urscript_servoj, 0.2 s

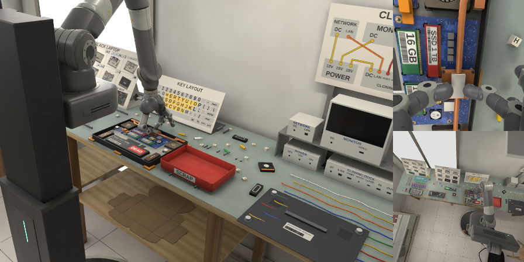R joints -18 54 -5 115 21 8 -8, 525 103 35, 9 0 -100, 100 -3 9, 14, tips 0 -20 159, 30 98 175, 0 17 162, -30 97 175. Torso joints 909. Base. Camera -566 -876 768, 74 50 -45, 59 -81 6
servoj([-0.3094, 0.9501, -0.0861, 2.0006, 0.3693, 0.1319, -0.1384])
rq_move(232)
set_thumb([0.000, -0.020, 0.159])
set_index([0.030, 0.098, 0.175])
set_middle([0.000, 0.017, 0.162])
set_ring([-0.030, 0.097, 0.175])
set_torso([0.909])
set_base([0.000, 0.000, 0.0000])

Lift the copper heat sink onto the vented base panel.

servoj([-0.3157, 0.9307, -0.0927, 2.0105, 0.3654, 0.1429, -0.1391])
rq_move(255)
set_thumb([0.000, 0.001, 0.145])
set_index([0.030, 0.094, 0.176])
set_middle([0.000, -0.017, 0.137])
set_ring([-0.030, 0.094, 0.177])
set_base([0.000, 0.000, 0.0001])
